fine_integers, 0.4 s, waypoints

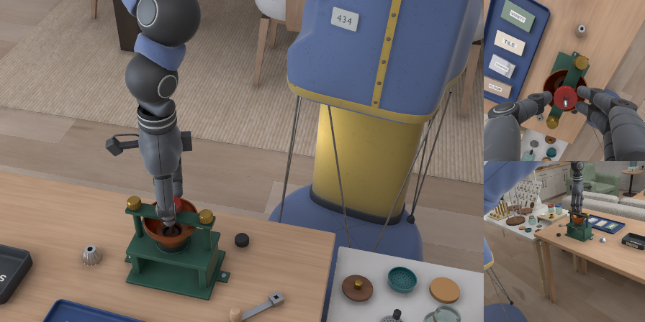R 741 -187 190, 0 0 -100, -86 -50 0, 43, tips 0 -33 176, 15 32 178, -15 32 178. Camera 1332 227 925, -68 -31 -67, -41 91 0
74120,-18710,19009,-27222,15651,57,4295,0,-3350,17628,1517,3194,17801,-1517,3197,17796

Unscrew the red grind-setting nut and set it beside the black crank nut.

74221,-18830,19001,-19084,24977,75,4319,0,-3350,17625,1517,3203,17796,-1517,3216,17793
